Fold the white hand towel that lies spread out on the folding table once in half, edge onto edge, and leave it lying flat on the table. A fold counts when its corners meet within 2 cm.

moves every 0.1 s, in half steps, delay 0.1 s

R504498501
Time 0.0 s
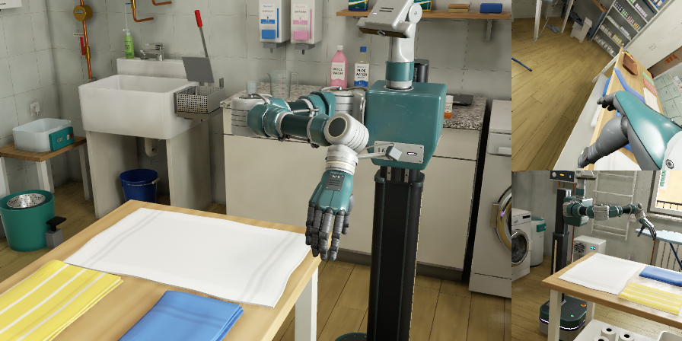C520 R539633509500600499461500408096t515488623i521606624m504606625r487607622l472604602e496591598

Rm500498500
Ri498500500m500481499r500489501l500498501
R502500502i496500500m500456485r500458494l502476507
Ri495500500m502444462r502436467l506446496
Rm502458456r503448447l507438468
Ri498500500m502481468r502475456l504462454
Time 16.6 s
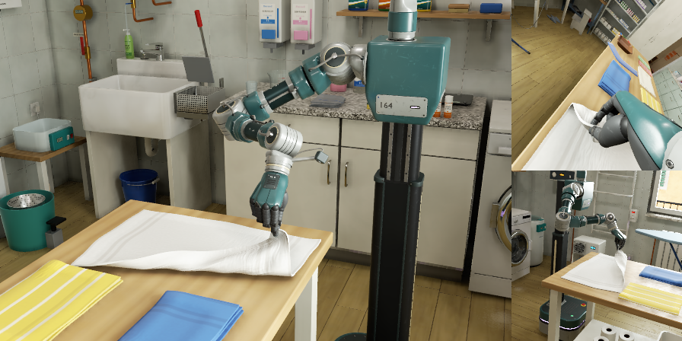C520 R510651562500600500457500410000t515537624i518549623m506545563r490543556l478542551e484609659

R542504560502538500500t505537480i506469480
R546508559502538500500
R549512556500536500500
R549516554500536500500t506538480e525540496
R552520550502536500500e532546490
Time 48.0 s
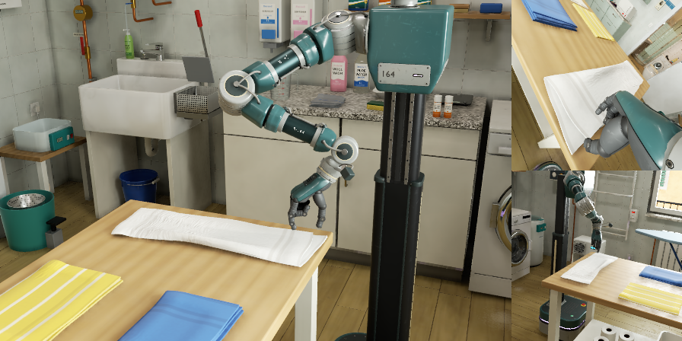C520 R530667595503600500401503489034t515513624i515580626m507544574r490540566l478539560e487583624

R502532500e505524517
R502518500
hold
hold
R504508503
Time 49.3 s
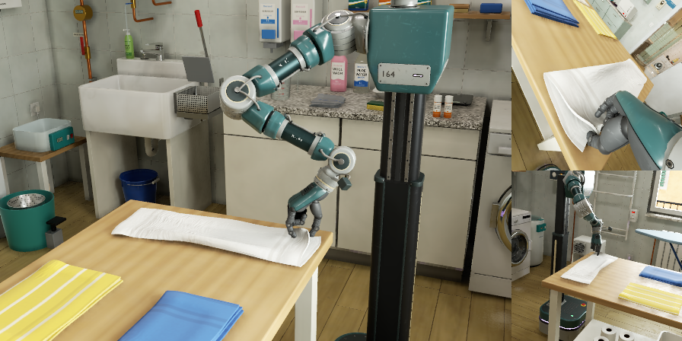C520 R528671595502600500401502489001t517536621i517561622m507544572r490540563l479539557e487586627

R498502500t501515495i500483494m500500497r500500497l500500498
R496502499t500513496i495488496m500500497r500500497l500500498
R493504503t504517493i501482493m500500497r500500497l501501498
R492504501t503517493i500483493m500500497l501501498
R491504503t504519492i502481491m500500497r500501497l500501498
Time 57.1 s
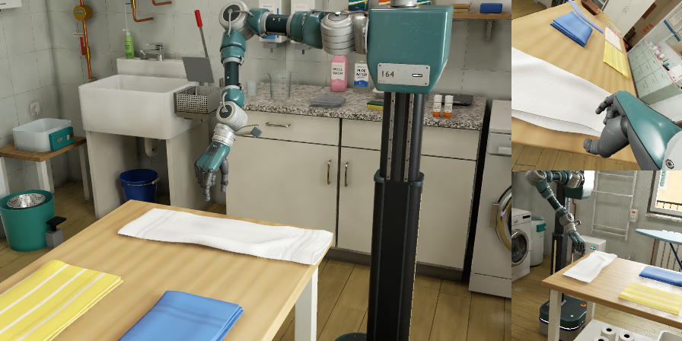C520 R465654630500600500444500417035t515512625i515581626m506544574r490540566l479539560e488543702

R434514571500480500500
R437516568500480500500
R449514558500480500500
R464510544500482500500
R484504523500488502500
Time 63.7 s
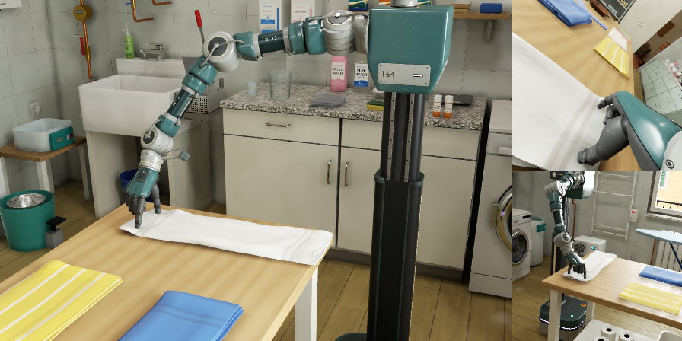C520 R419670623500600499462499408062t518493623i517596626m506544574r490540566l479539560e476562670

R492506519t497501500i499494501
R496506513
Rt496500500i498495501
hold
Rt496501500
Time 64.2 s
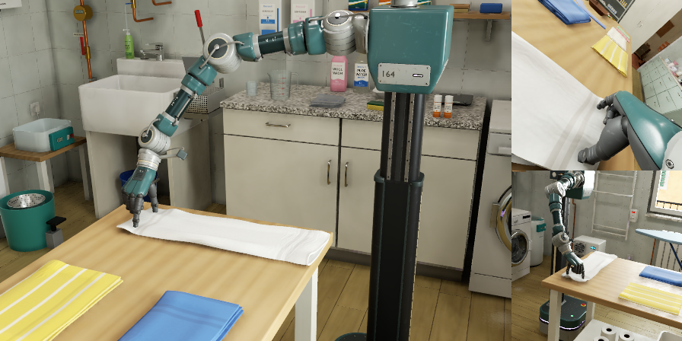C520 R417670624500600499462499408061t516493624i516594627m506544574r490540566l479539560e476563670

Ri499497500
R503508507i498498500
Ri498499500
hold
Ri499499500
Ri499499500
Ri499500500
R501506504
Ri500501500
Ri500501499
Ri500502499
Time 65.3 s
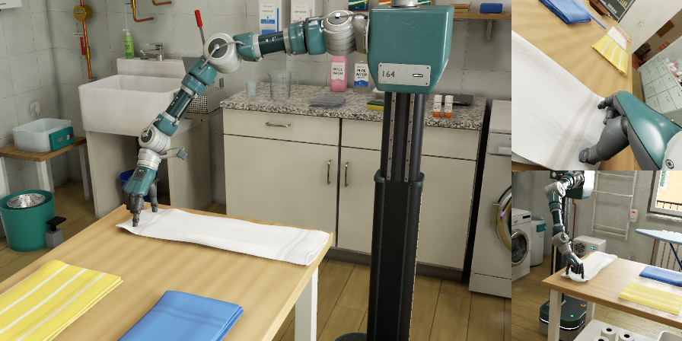C520 R417670625500600499462499408061t515494624i515597626m506544574r490540566l479539560e476563670

hold
Ri500502499
hold
Ri499500500
hold
Ri500498501
Ri500497501
hold
Rt498500500i500497501
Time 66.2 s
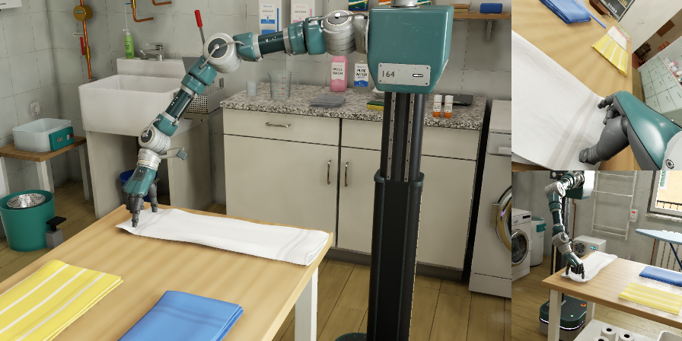C520 R417670625500600499461499408062t515494623i515597626m506544574r490540566l479539560e476563670

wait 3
Ri500498500
Ri500499500
hold
Rt499501500
hold
hold
Rt499500500
hold
Ri500498500
hold
hold
Ri500497501
hold
Ri500496501
hold
R503506505
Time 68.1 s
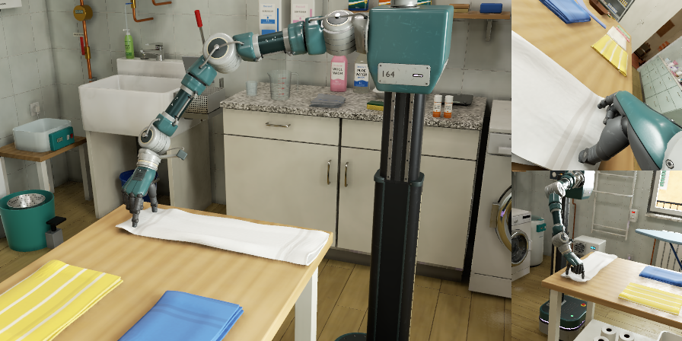C520 R417670625500600499461499408062t516494623i515597626m506544574r490540566l479539560e476563670

R498506510i500496501
R492506513i500495501
R489506516
R489506516
hold
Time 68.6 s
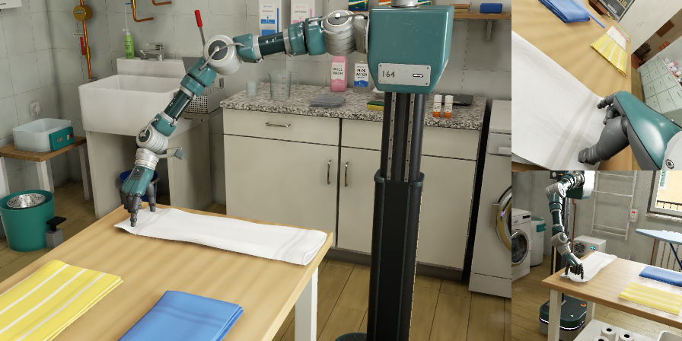C520 R415670626500600499462499408061t517494623i516596626m506544574r490540566l479539560e476564668

hold
Rt499500500
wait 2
Ri499495501
hold
Ri498495501
hold
Ri498496500
R503502507i499497500
R503496507
R503484507
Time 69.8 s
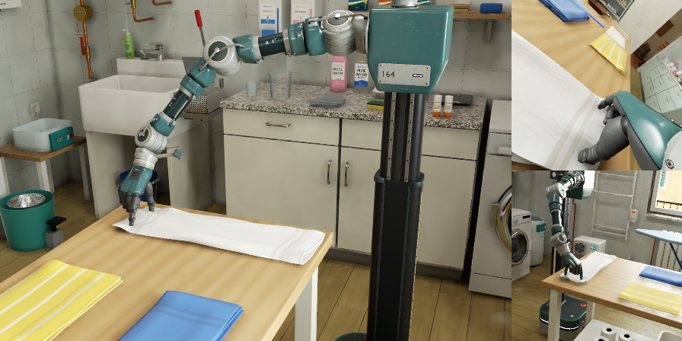C520 R414670627500600499462499408061t517494623i515596626m506544574r490540566l479539560e476564669

R503466505
R505446505t499502501i500496501
R504428511t499496500i500508499
R502416525t499499501
R498414544t500495499i501511497
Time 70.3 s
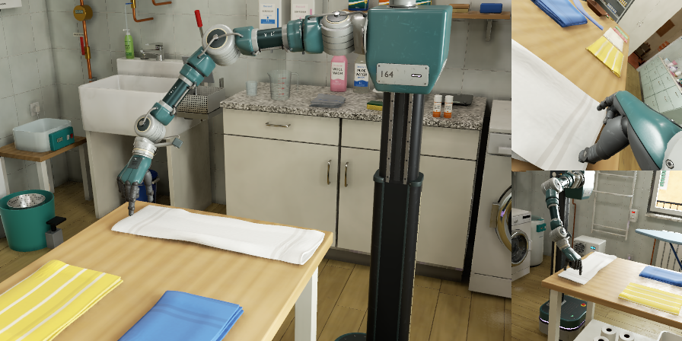C520 R414658629499600500462500408063t515492624i514597626m506544574r490540566l479539560e477554680

R495416562t500498500i501504499
R491424574t500497499i500505498
R490436575i500505498
R494450566
R497466548i500504499
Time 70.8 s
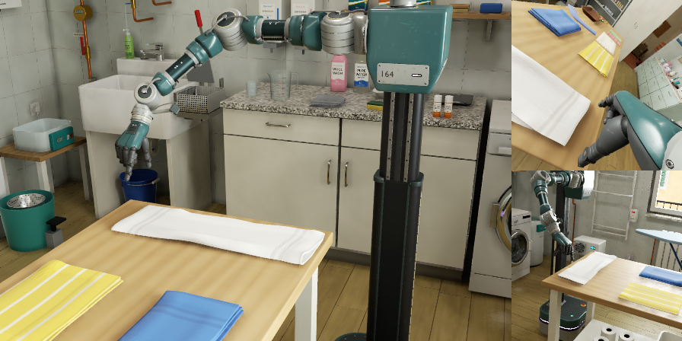C520 R411640644499600500461500408069t515489623i515602625m506544574r490540566l479539560e483548694

R500484524
hold
hold
R505498497
hold
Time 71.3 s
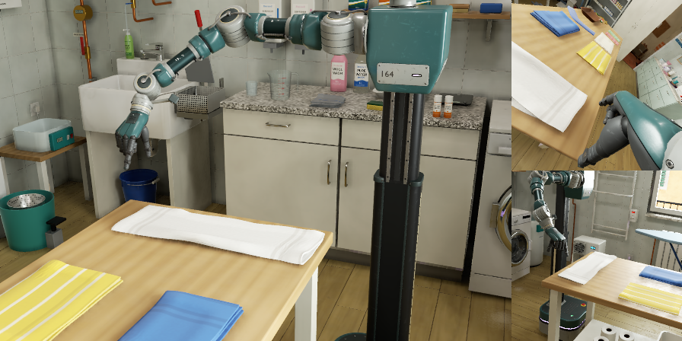C520 R410636651500600500462500408071t515488623i515606624m506544574r490540566l479539560e485547697

hold
hold
hold
hold
hold
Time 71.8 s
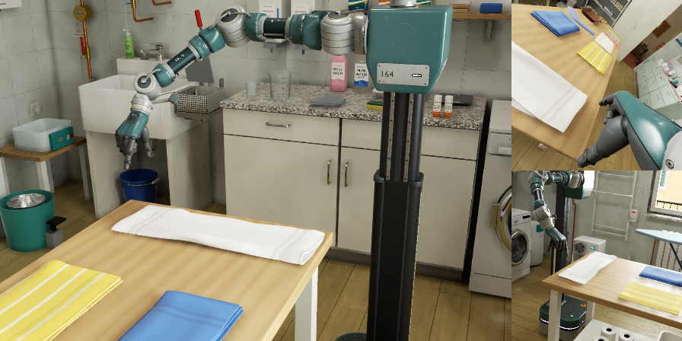C520 R411636651500600500462500408072t515488623i515606624m506544574r490540566l479539560e485547697

hold
hold
hold
hold
hold
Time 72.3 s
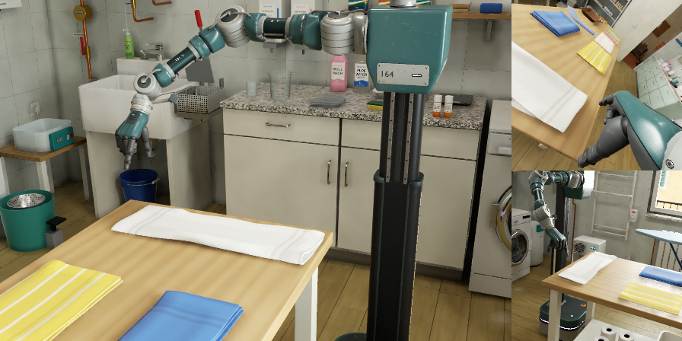C520 R411636651500600500462500408072t515488623i515606624m506544574r490540566l479539560e485547697

done
